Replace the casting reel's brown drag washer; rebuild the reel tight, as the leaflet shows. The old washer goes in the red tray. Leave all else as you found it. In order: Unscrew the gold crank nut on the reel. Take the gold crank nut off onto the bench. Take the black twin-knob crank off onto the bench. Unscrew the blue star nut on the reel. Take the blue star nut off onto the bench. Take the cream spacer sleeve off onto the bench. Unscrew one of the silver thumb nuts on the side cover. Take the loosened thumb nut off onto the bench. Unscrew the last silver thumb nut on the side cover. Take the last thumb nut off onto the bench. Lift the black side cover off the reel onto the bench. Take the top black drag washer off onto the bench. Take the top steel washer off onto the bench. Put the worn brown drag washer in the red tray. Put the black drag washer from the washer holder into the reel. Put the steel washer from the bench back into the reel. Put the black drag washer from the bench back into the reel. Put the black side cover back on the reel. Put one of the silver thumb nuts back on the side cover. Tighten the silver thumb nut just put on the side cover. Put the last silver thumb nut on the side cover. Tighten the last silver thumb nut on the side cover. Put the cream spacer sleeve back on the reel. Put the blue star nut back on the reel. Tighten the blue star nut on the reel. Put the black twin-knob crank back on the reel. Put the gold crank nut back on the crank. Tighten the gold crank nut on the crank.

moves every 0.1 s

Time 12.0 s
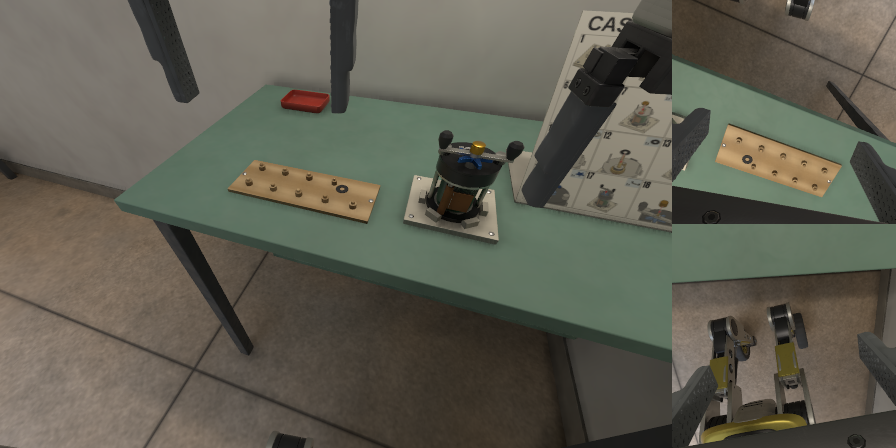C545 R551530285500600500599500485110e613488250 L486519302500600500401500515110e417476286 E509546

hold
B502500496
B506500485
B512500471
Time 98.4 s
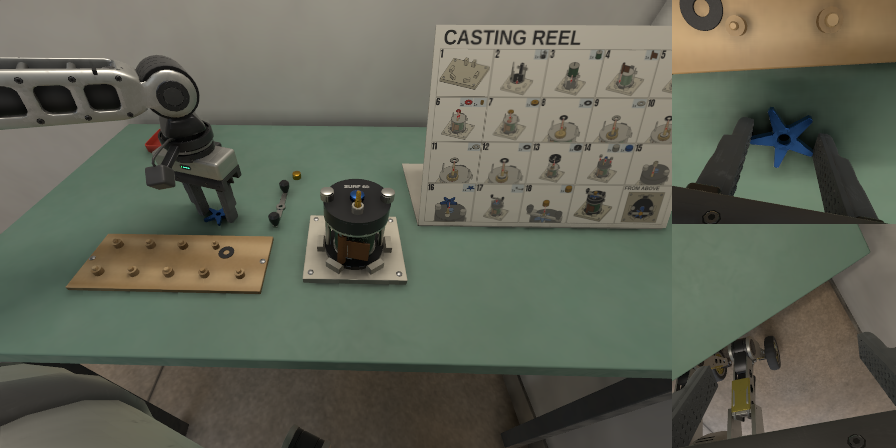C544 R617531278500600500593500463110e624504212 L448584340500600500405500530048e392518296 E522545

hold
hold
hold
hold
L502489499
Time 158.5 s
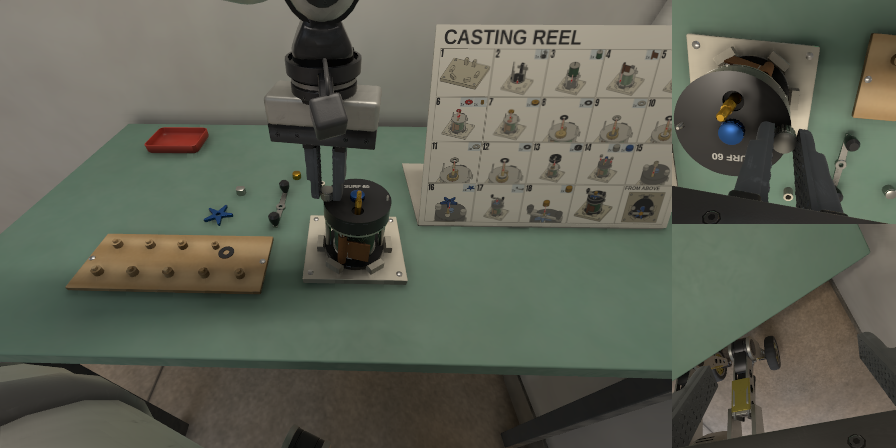C544 R617531278500600500593500463110e624504211 L498555320500600500400500505017e427489311 E522545

L500500500500442500500e504487493
L500500500500442500500
L501500500500442500500e505486492
L501500500500442500500
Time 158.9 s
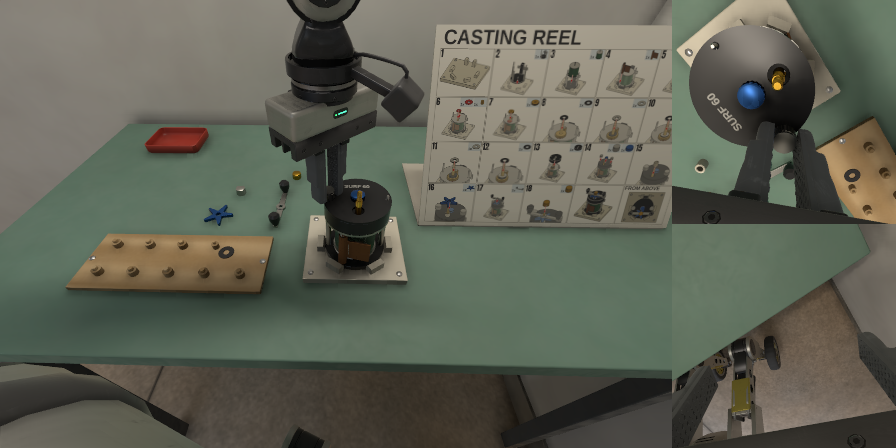C544 R617531278500600500593500463110e624504212 L498555320500600500432500426017e428484307 E522545

L500500500500445500510
L500500501500466500500e504491494
L500500501500488500500
L500500500
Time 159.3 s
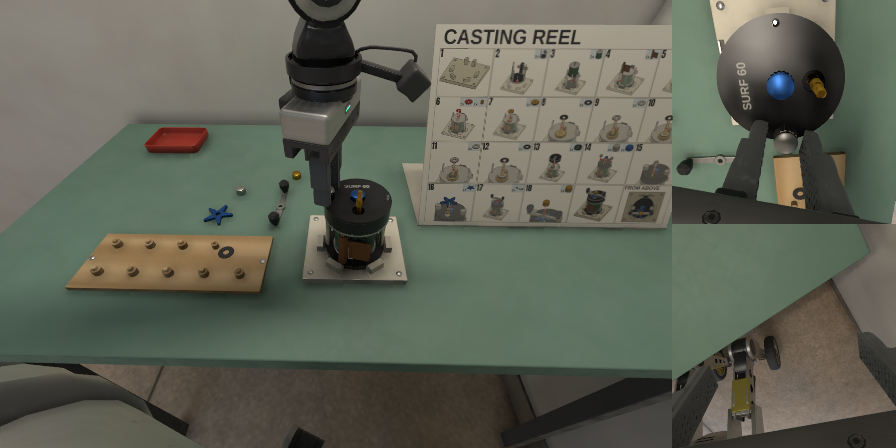C544 R617531278500600500593500463110e624504212 L498555320500600500468500405027e430480305 E522545

L500500500500504500500
L500500500500525500500
L500500500500547500500
L500500500500556500500e495513508
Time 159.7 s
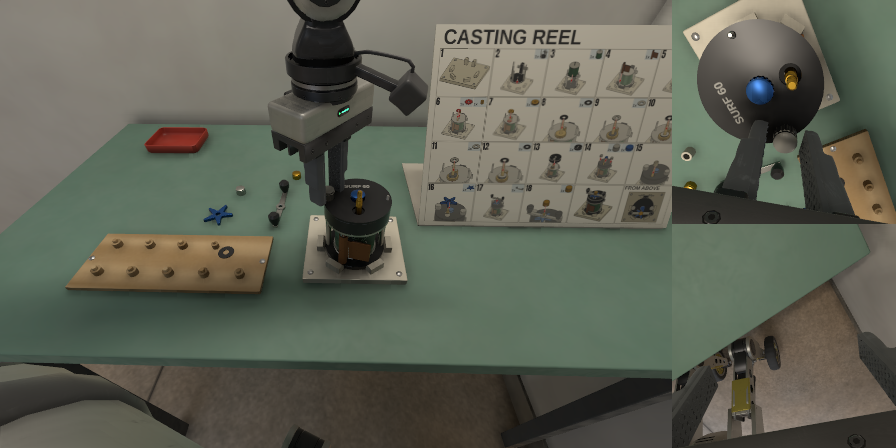C544 R617531278500600500593500463110e624504211 L498555320500600500429500430027e429483307 E522545

L500500500500558500500
L500500500500558500500e496512507
L500501500500558500500
L500500500500558500500e497511506
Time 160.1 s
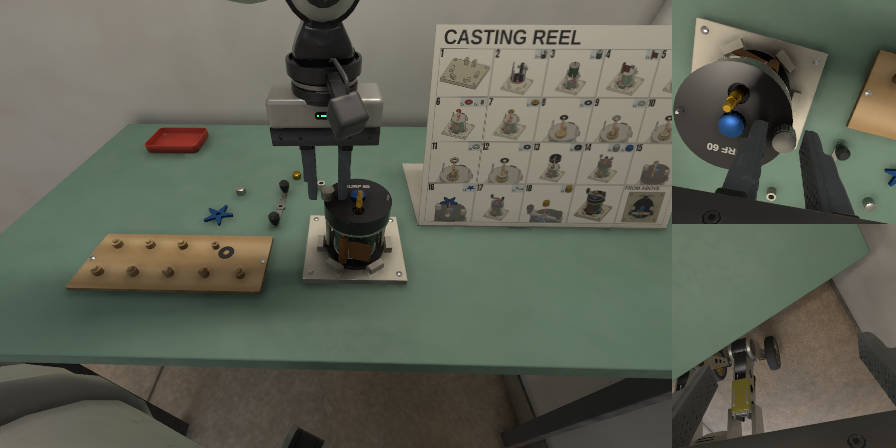C544 R617531278500600500593500463110e624504212 L498555320500600500401500510027e427489310 E522545

L499500500500558500500
L500500500500558500500
L500500500500558500500e499510505
L500500500500558500500
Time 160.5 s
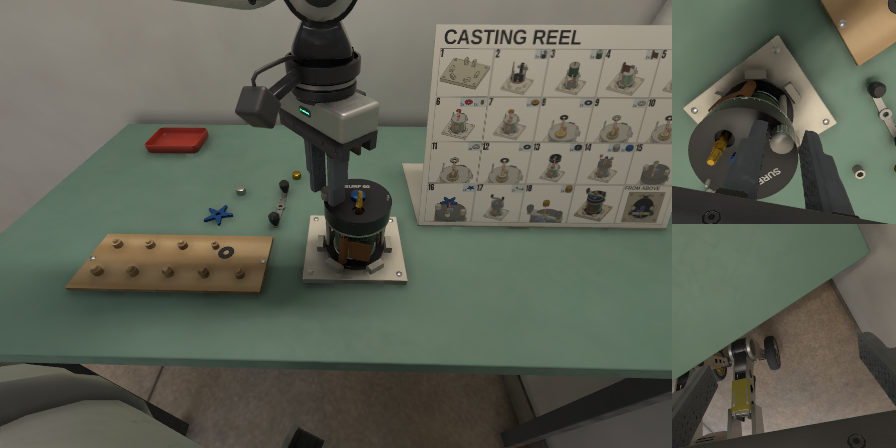C544 R616531278500600500593500463110e624504211 L497555320500600500444500583027e426494313 E522545

L500500500500559500500e500508504
L500501500500559500500
L500500500500558500500
L500500500500558500500e500508503
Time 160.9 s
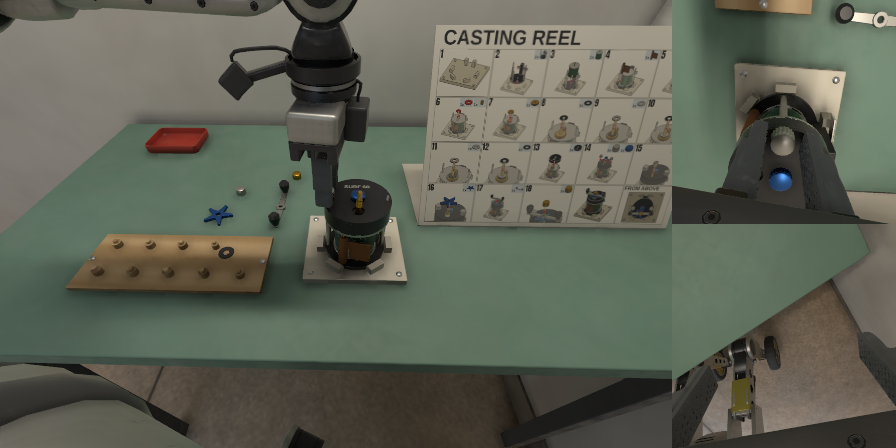C544 R617531278500600500593500463110e624504211 L497555320500600500529500596027e425499315 E522545

L500500500500558500500
L500500500500558500500
L500500500500558500500e500507503
L500500500500558500500
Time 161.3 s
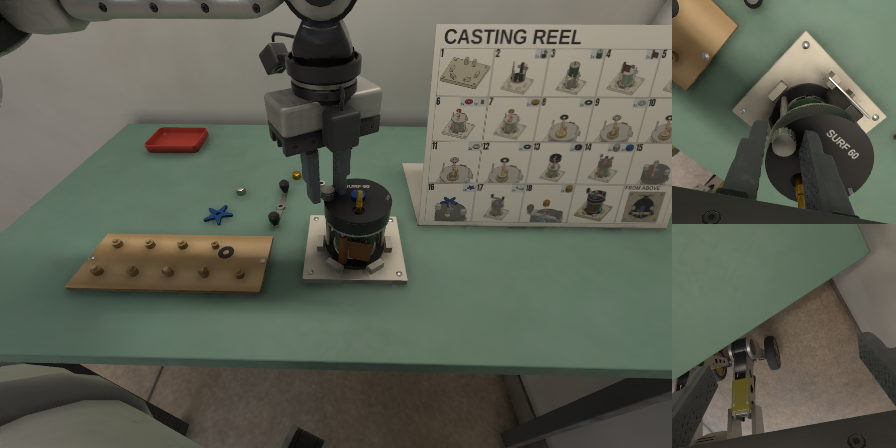C544 R617531278500600500593500463110e624504211 L497555320500600500592500539027e426502316 E522545

L501500500500558499500
L500500500500558500500e499507502
L500500500500558500500
L500500500500558500500e500506502
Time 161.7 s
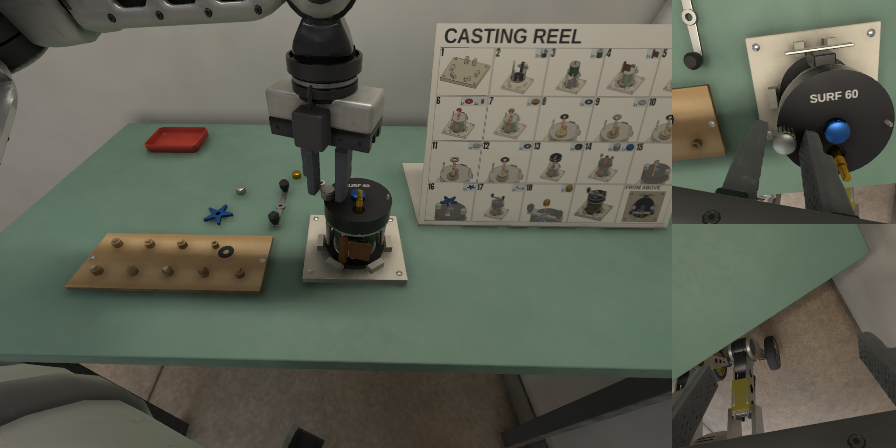C544 R617531278500600500593500463110e624504212 L498555320500600500589500454027e426505318 E522545

L500501500500558500500
L500500500500558499500e500506502
L500500500500554500500
L500500500500534500500
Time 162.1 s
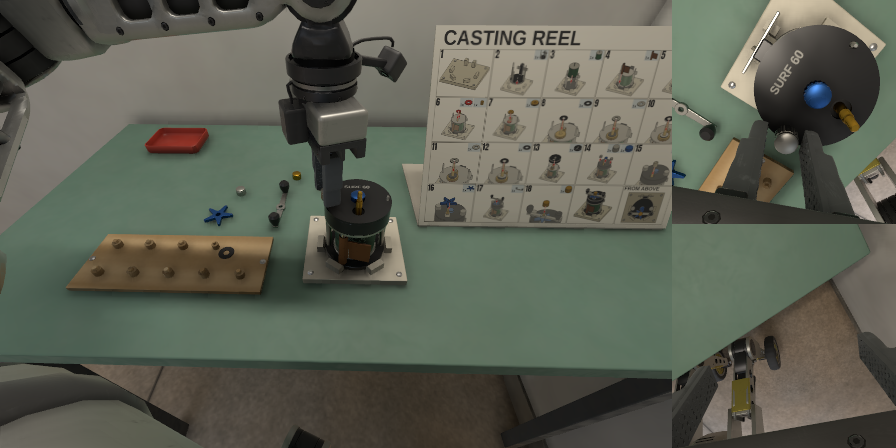C544 R617531278500600500593500463110e624504212 L498556320500600500528500404027e426508318 E522545

L500500500500512500500
hold
L500500500500500500500
hold
L500500500500500500473
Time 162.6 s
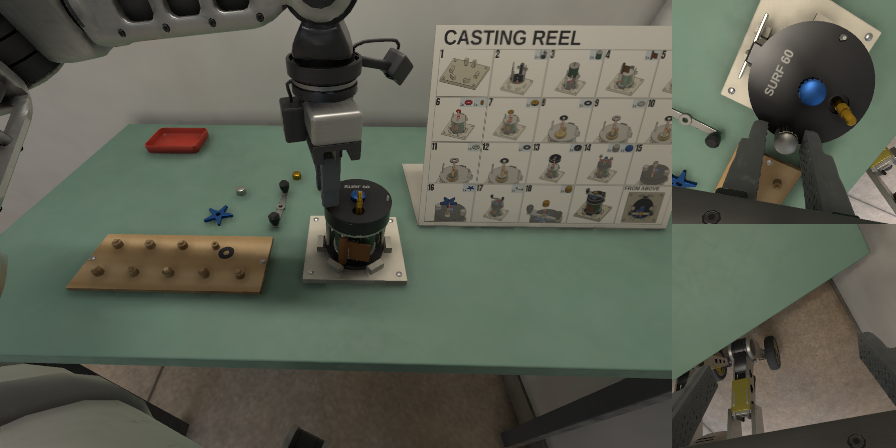C544 R617531278500600500593500463110e624504211 L498556320500600500523500403027e426509319 E522545

hold
L500500500
hold
L500500500500496500500
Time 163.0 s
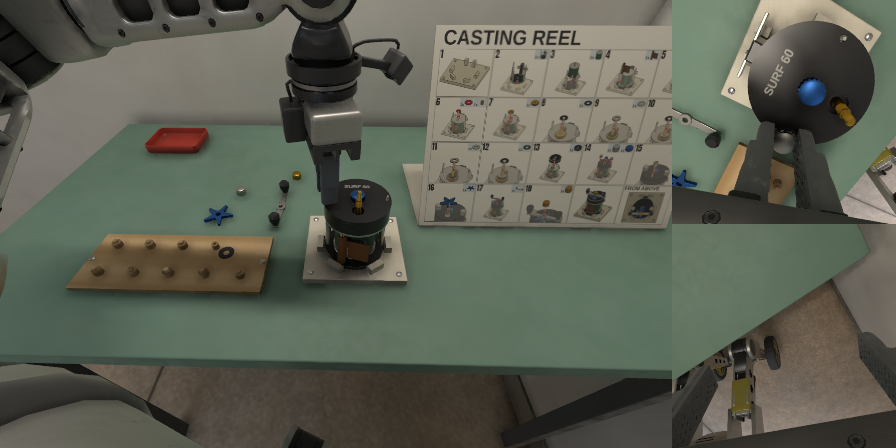C544 R617531278500600500593500463110e624504211 L497556320500600500524500403017e426509319 E522545

L500500499500476500500
L500500499500454500500e499492497
L500500500500444500500
L500500500500442500500
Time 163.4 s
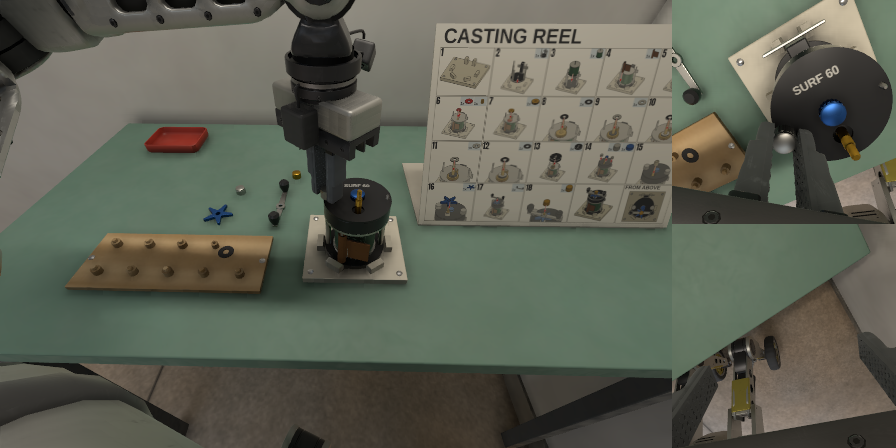C544 R617531278500600500593500463110e624504212 L497555320500600500580500439017e426506318 E522545

L500500499500441500500e498491497
L500500499500442500500
L500500499500442500500
L500500499500442500500e500492497
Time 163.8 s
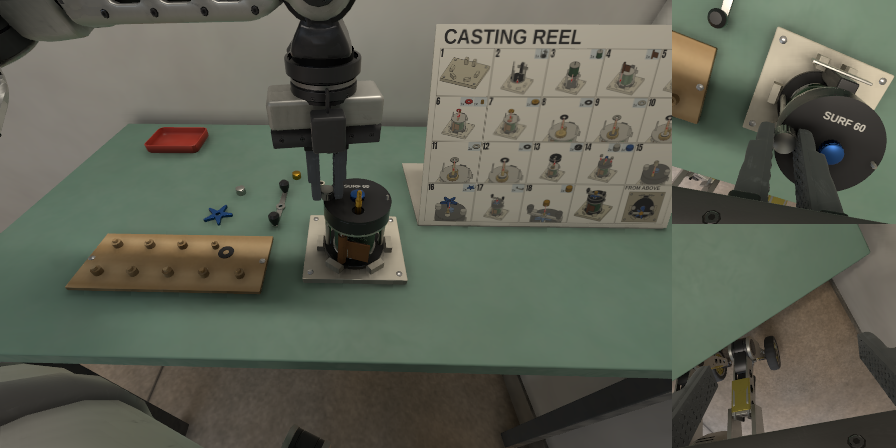C544 R616531278500600500593500463110e624504212 L498555319500600500597500523017e425503317 E522545

L500500499500442500500
L500500499500442500500e500491497
L500500499499442500500
L500500499499442500500e501490496
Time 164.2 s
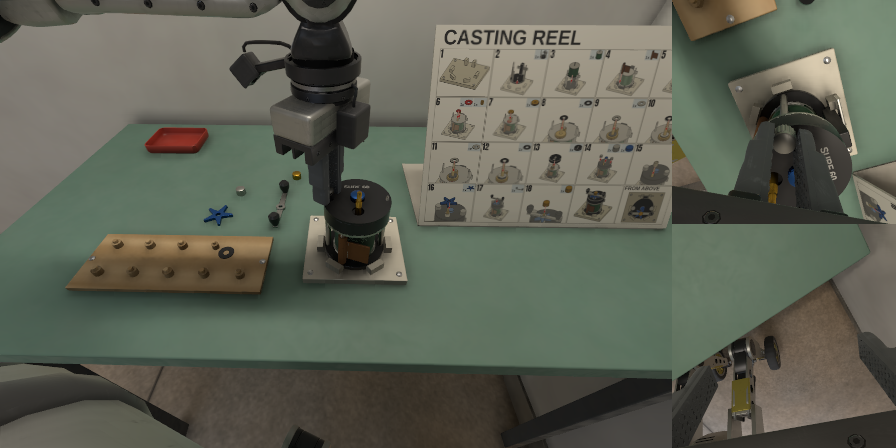C544 R617531278500600500593500463110e624504211 L498555319500600500545500589017e425500315 E522545

L500500499499442500500
L500500499500442500500
L500500500500442500500e502489496
L501500500499441500500
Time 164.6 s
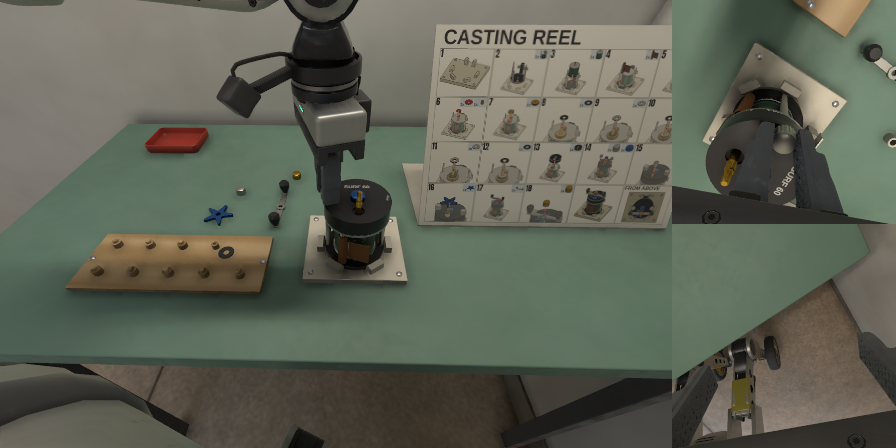C544 R616531278500600500593500463110e624504212 L498555319500600500460500591017e426496314 E522545

L501500500499441500500
L501500500500442500500e502489494
L501500500500442500500
L501500500500442500500e502488494
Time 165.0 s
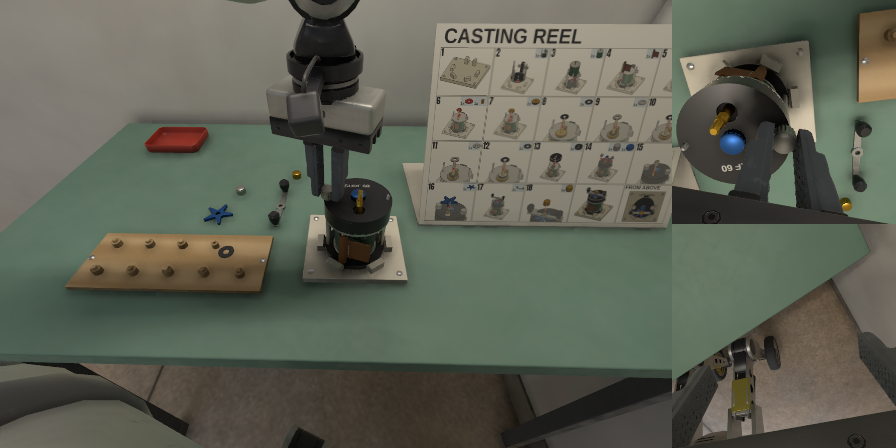C544 R617531278500600500593500463110e624504212 L498555320500600500404500527017e427491311 E522545

L501500500500442500500
L501500500500442500500e503487493
L500500501500442499500
L500500501500442499500e503487492
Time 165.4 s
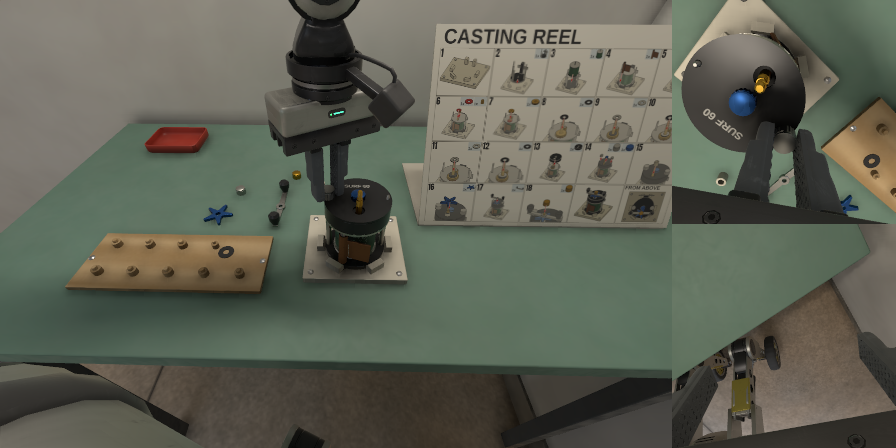C544 R617531278500600500593500463110e624504212 L498555320500600500418500443017e428485309 E522545

L500500500500442500500
L500500500500446500510
L500500500500466500500e504491494
L500500501500492500500
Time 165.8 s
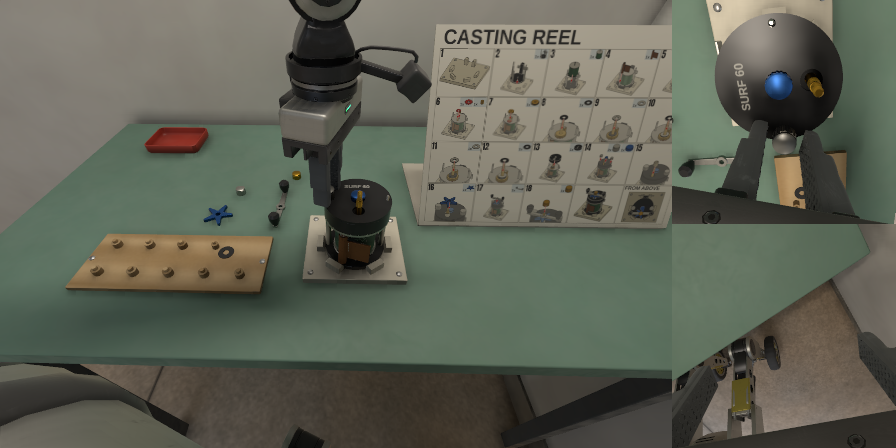C544 R617531278500600500593500463110e624504212 L498555320500600500467500406027e430481305 E522545

L500500500500522500500
L500500500500546500500
L500500500500556500500e495513508
L500500500500557500500
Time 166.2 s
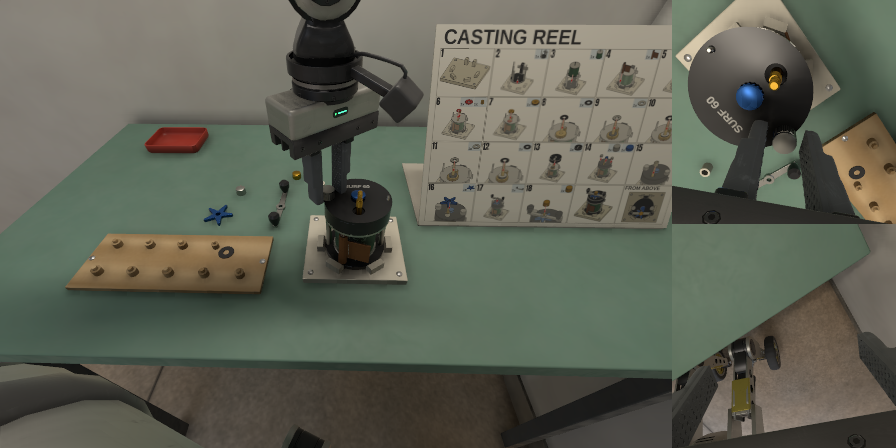C544 R617531278500600500593500463110e624504211 L498555320500600500415500447027e428485308 E522545

L500500500500557500500e496512507
L500500500500558500500
L500500500500558500500e497511506
L500500500500557500500
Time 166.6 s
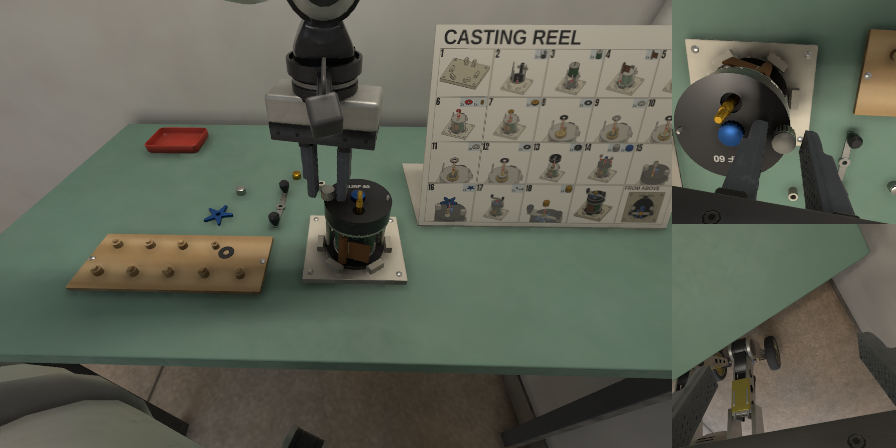C544 R617531278500600500593500463110e624504212 L498555320500600500405500531027e427490311 E522545

L500500500500557500500e498510505
L500500500500557500500
L500500500500557500500
L500500500500558500500e499509504
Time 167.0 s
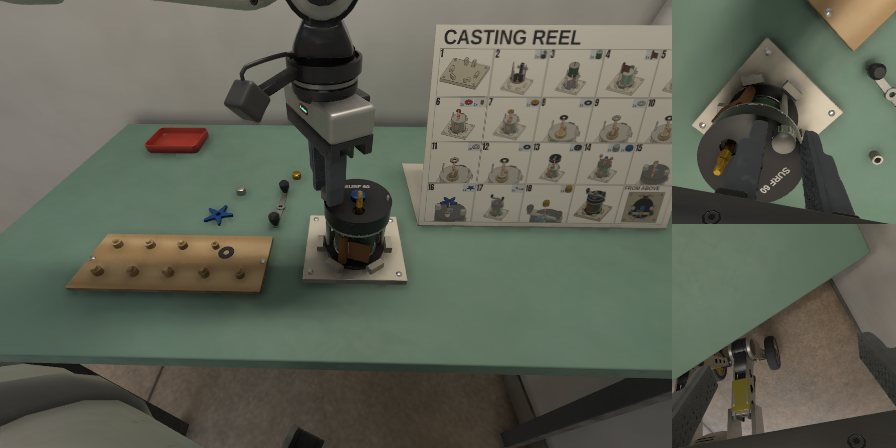C544 R617531278500600500593500463110e624504212 L498555320500600500462500592027e426495314 E522545

L500500500500558500500
L500500500500557500500e499508503
L500500500500557500500
L500500500500557500500
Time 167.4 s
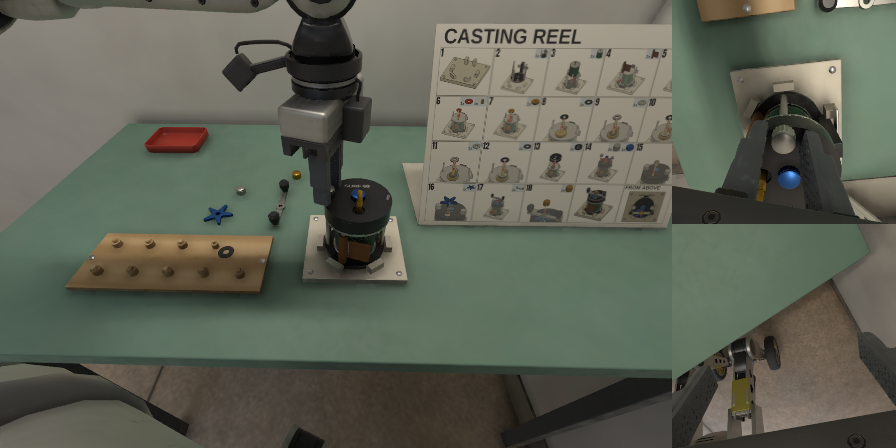C544 R617531278500600500593500463110e624504212 L498555320500600500546500589027e426499315 E522545

L500501500500557500500e500507503
L500500500500554500500
L500500500500534500500
hold
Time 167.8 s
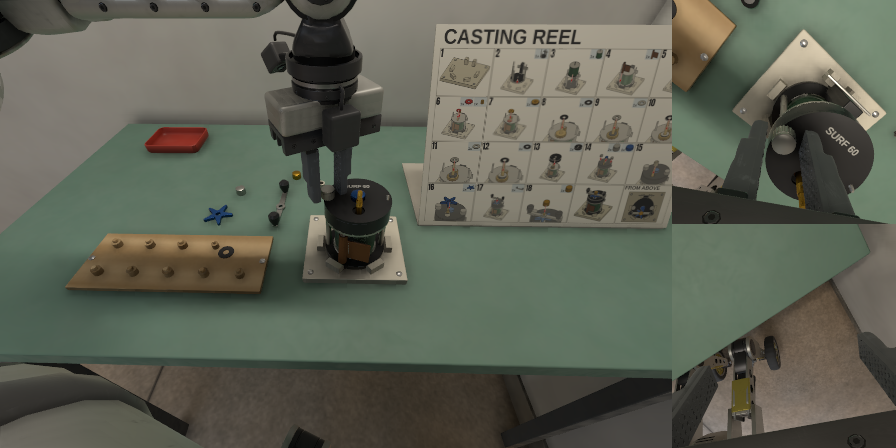C544 R616531278500600500593500463110e624504212 L498555320500600500589500545027e426502316 E522545

hold
hold
L500500500500500500473
hold
hold
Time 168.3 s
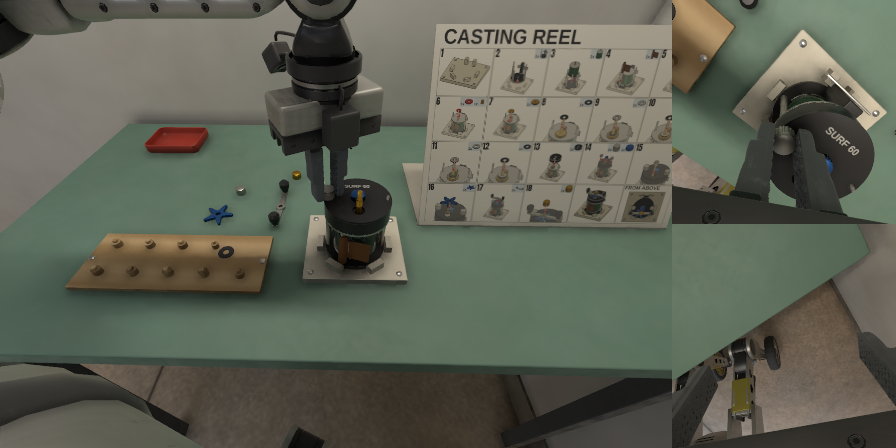C544 R617531278500600500593500463110e624504212 L498555320500600500589500545016e426502316 E522545

hold
L500500500500487500500
L500500500500464500500e500493497
L500500500500449500500
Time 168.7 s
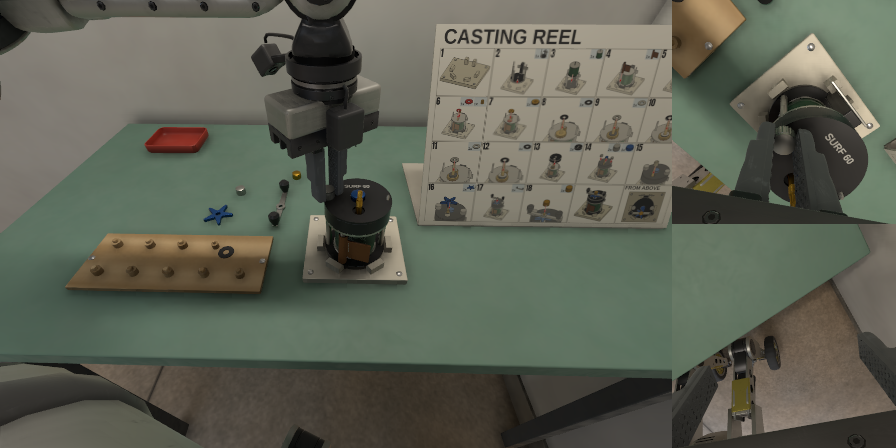C544 R617531278500600500593500463110e624504212 L498555320500600500575500566016e425501316 E522545

L500500500500445500500
L500500500500444500500e500490496
L500500500500443500500
L500500500500443500500
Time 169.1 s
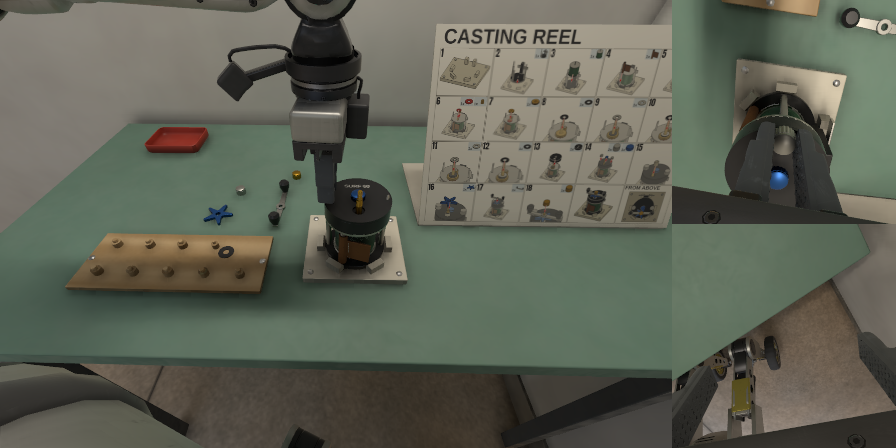C544 R617531278500600500593500463110e624504212 L498555320500600500511500599016e425497314 E522545

L500500500500443500500e502490496
L500500500500443500500
L500500500500443500500e502489495
L500500500500444500500
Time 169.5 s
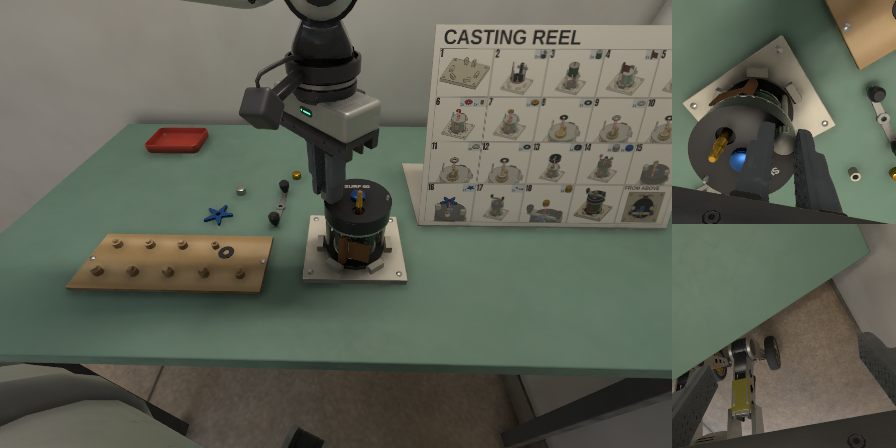C544 R617531278500600500593500463110e624504212 L498555320500600500424500565016e426493312 E522545

L500500500500444500500e503488494
L500500500500443500500
L500500500500443500500
L500500500500443500500e504487493
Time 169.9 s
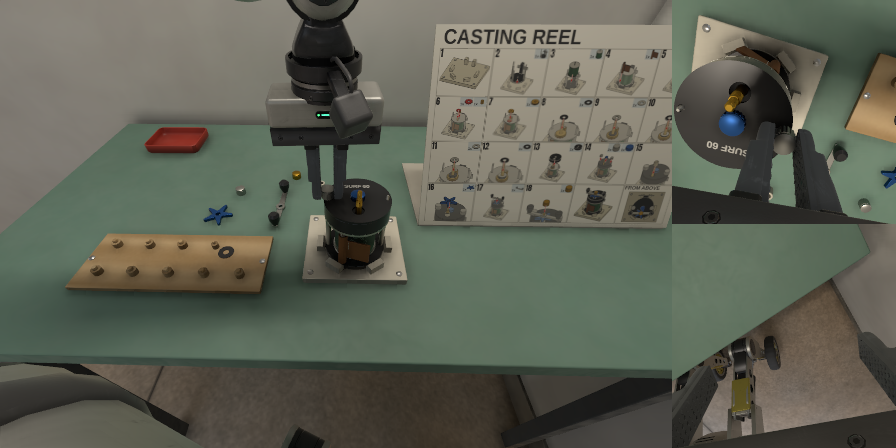C544 R617531278500600500593500463110e624504212 L498555319500600500401500486016e427488310 E522545

L500500500500443500500
L501500500500444500500e505486492
L501500500500444500500
L500500500500456500500
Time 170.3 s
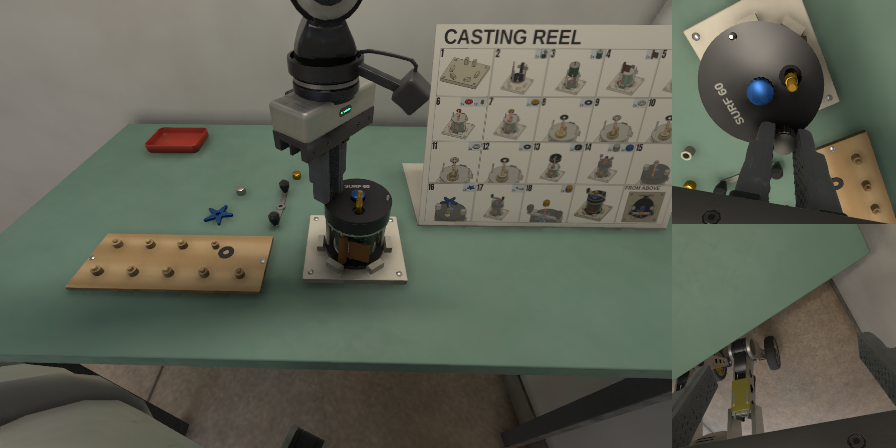C544 R617531278500600500593500463110e624504212 L498555319500600500446500416016e429482307 E522545

L500500500500479500500
L500498500500495500500
L500496500
L500495500
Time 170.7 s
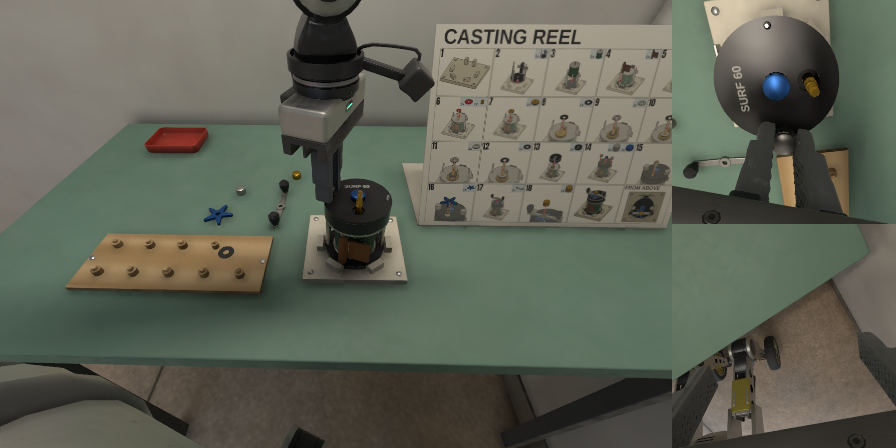C544 R617531278500600500593500463110e624504212 L498554319500600500463500407016e430481306 E522545

hold
hold
hold
L496496507
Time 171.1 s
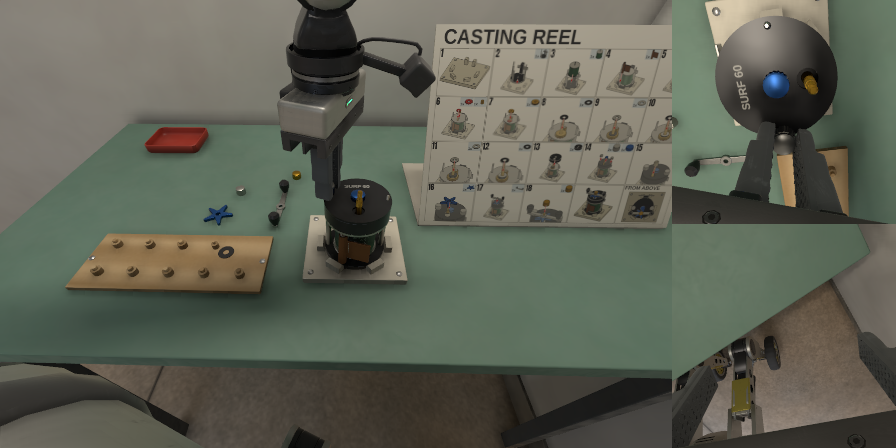C544 R617531278500600500593500463110e624504212 L498554319500600500462500407016e429481306 E522545

L490492516500502500500e492501498
L482494528500507500500e485512503
L476500539500511500500e481523509
L472506545500513500500e482526510
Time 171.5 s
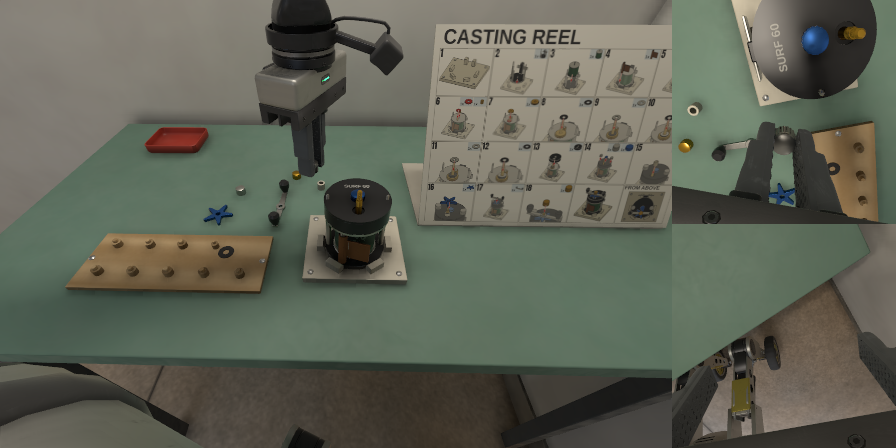C544 R617531278500600500593500463110e624504212 L491551331500600500454500411016e423486307 E522545

L471510547500515500500e485527510
L472515546501515500500e489526509
L472520545501515500500e493522508
L474525543501515500500e498519508
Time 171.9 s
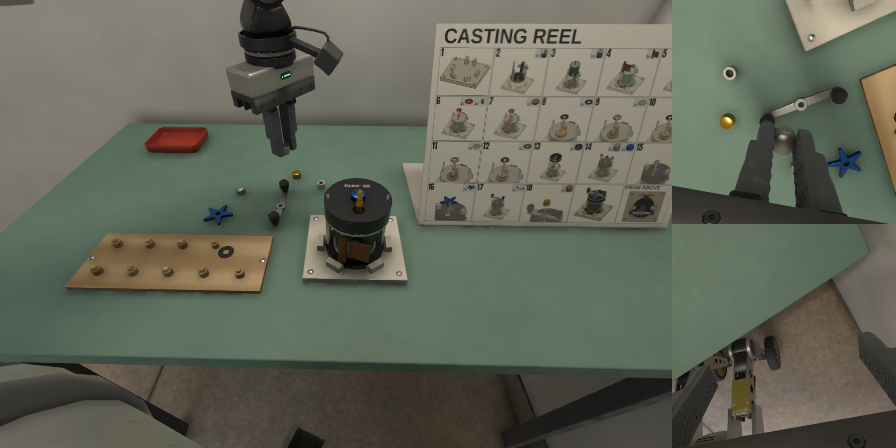C544 R617531278500600500593500463110e624504211 L478558351500600500435500424016e418497311 E522545

L476531539500515500500e502518509
L480538533500515501500
L485541525501514500500
L491538515501511500500
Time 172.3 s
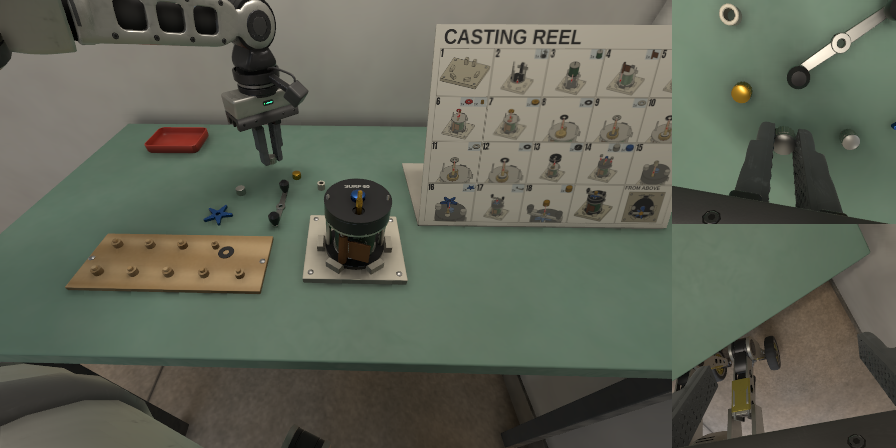C544 R616531278500600500593500463110e624504211 L469574366500600499420500440016e420506315 E522545

L496530506501507500500e499519505
L500520501
L501511500
L501504500
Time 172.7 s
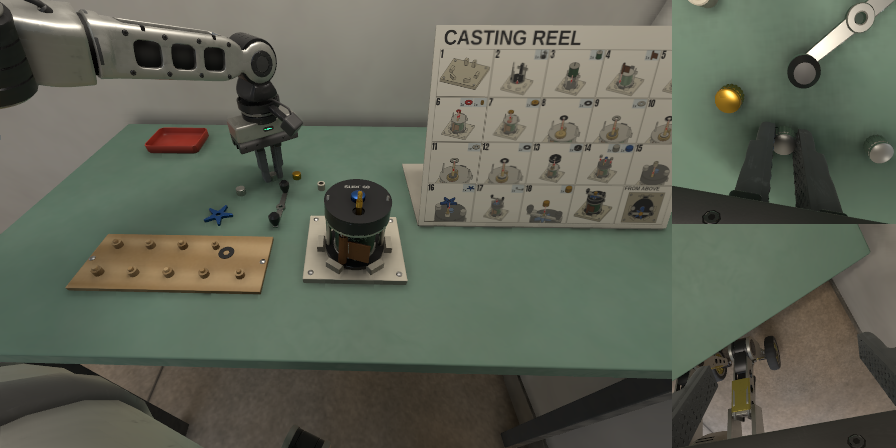C544 R617531278500600500593500463110e624504211 L468584367500600500417500445016e420512317 E522545

L500501500500500500510
hold
hold
hold
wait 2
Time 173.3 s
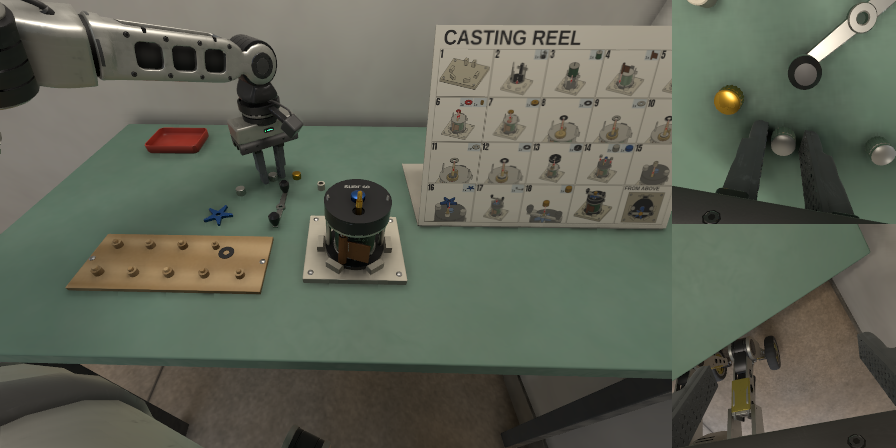C544 R617531278500600500593500463110e624504211 L468584367500600500417500445026e420512317 E522545

L501491500
L502482498500501500500
L508477491500503500500
L514475482500505500540
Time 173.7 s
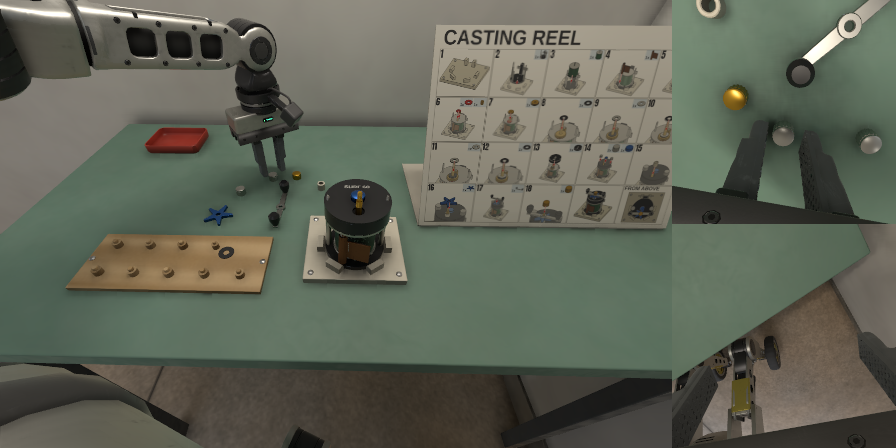C544 R617531278500600500593500463110e624504211 L469579367500600500416500446026e419510316 E522545

L522471473500509500540
L527468467500512500540
L530468464499514500540e506481496
L530469464499514500539
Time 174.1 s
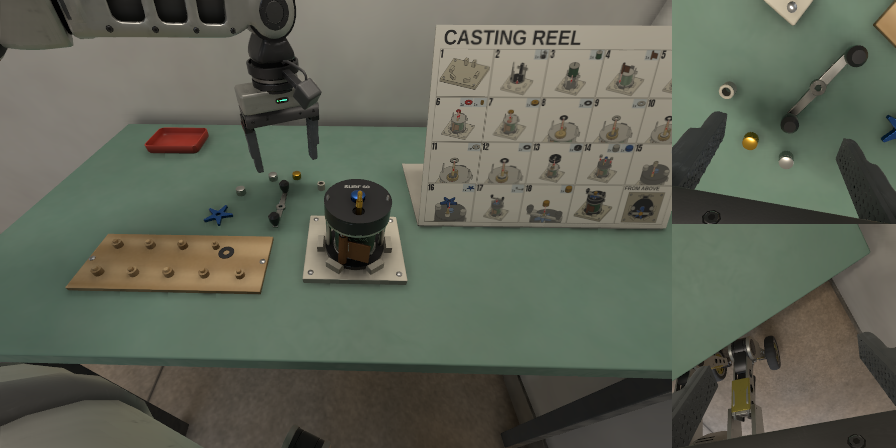C544 R617531278500600500593500463110e624504212 L481564352500600500408500461101e420503314 E522545

L530470463500514500500
L531471462500514500500
L531473462499514500500
L532474462499513500500e520481498
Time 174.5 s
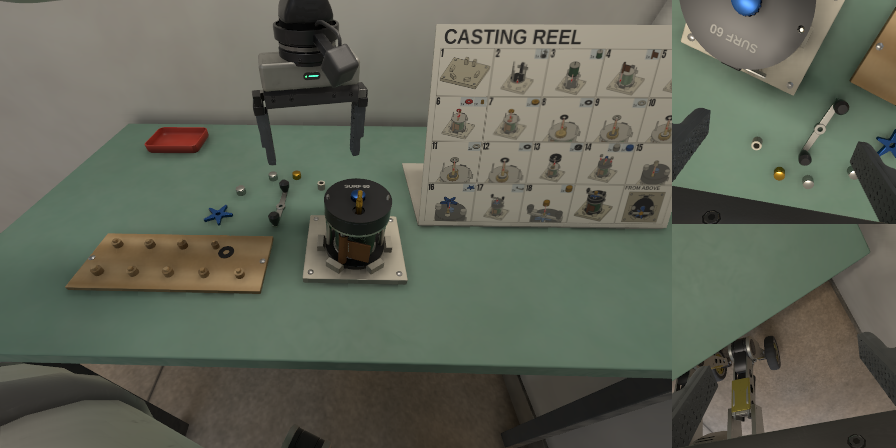C544 R617531278500600500593500463110e624504212 L494551336500600500402500482110e425496314 E522545

L531477463499513500500e522481498
L528480466500512500500e521485498
L521489475500509500500e516491499
L513497484499506500500e511495500
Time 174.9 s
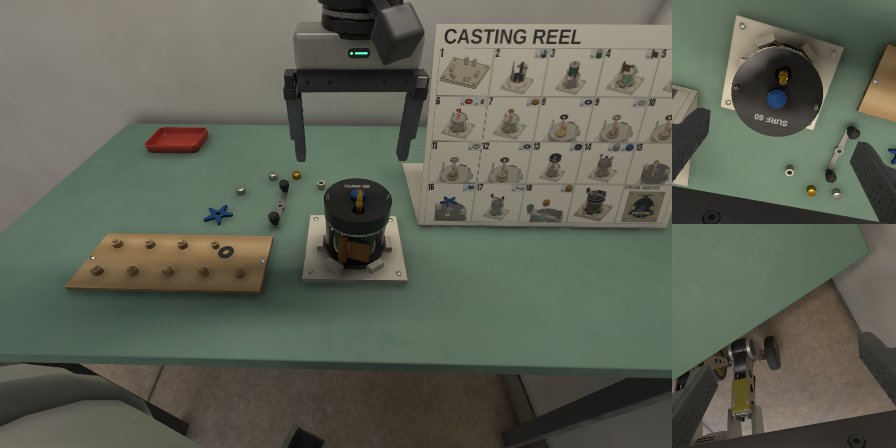C544 R617531278500600500593500463110e624504212 L506543321500600501400500499110e434489313 E522545

L506501492
hold
L501500500500500499500
hold
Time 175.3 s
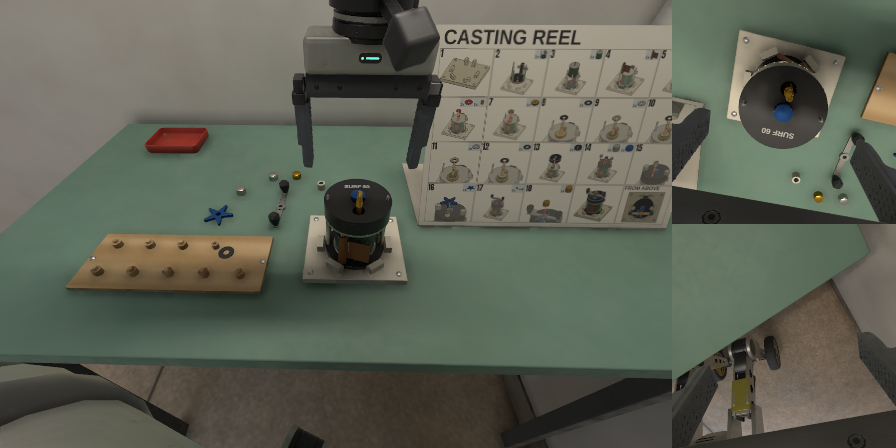C544 R617531278500600500593500463110e624504212 L507543319500600500400500502110e436488313 E522545

hold
hold
L499510500
L499519500
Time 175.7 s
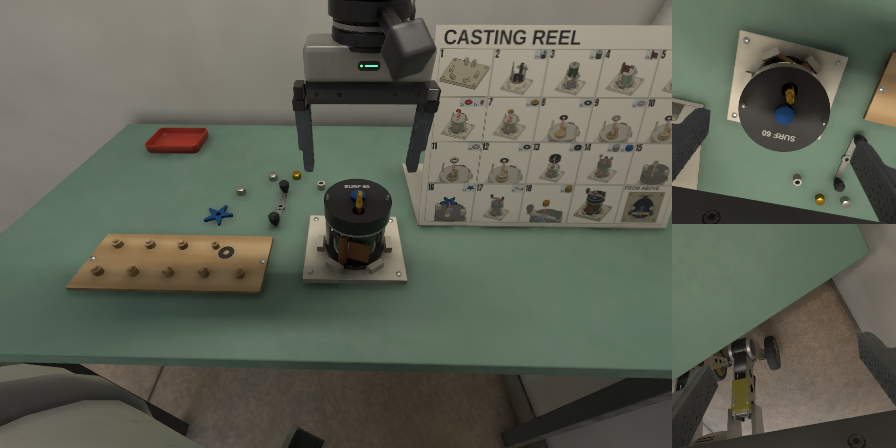C544 R617531278500600500593500463110e624504212 L508544319500600500400500502110e435489313 E522545

L500524501
L500524500
L500525500
L500523500
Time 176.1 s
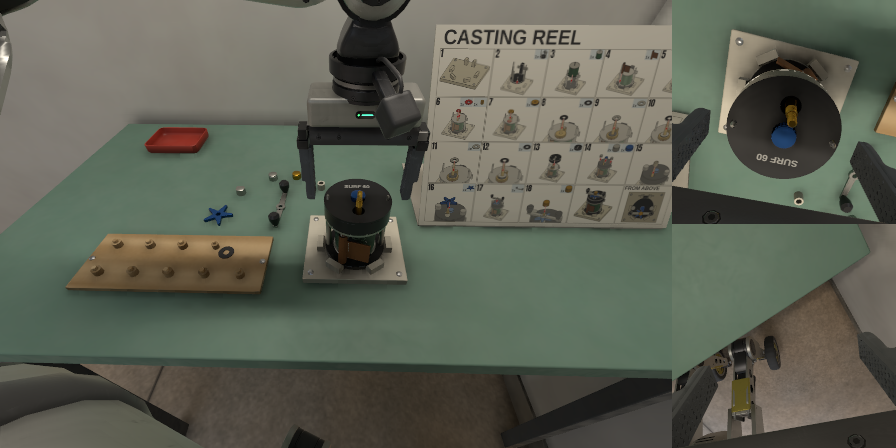C544 R617531278500600500593500463110e624504212 L508557319500600500400500502110e436493316 E522545

L500518500
L500511500
L500505500
hold
